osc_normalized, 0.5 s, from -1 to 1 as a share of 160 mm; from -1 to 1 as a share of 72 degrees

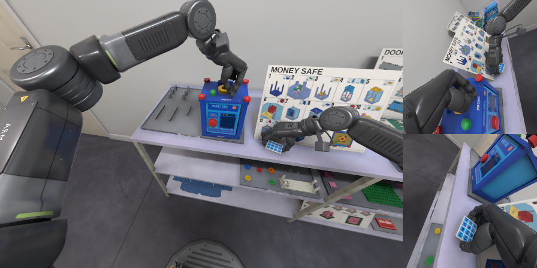R 556 -198 15, 7 -3 -100, 36 93 0, 55, tips 15 11 124, 24 82 125, 6 82 125, -10 41 63, -21 39 57. L 586 7 230, 1 -1 -100, -52 86 -1, 0, tips 15 -46 119, 25 -46 124, 4 -46 123, -10 -42 57, -22 -41 52. Base. Head 12 38. Camera 156 16 470, 67 16 -73, 20 -98 -3

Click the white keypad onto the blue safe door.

[-0.024, -0.001, 0.172, 0.000, 0.000, 0.000, 0.16, -0.004, 0.006, -0.001, 0.000, -0.014, -0.003, 0.000, -0.019, 0.002, 0.001, 0.003, -0.030, -0.001, 0.006, -0.025, 0.000, 0.000, 0.000, 0.000, 0.000, 0.000, 1.00, -0.003, 0.054, 0.025, 0.005, -0.028, 0.011, 0.006, -0.026, 0.013, 0.001, 0.000, 0.012, 0.003, 0.007, 0.010, 0.000, 0.000, 0.000, 0.000, 0.000]
